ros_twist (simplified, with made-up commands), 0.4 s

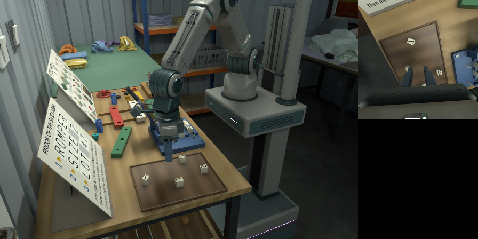R 527 324 96, 0 0 -100, -29 -96 0, 29. Base. Camera 760 981 569, -34 -82 -46, -92 39 -1

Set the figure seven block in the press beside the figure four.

twist: {linear: {x: 0.156, y: -0.016, z: -0.095}, angular: {x: -0.01, y: 0.00, z: -1.01}}
gripper: {position: 0.029}
cmd_vel: {linear: {x: 0.000, y: 0.000}, angular: {z: 0.000}}
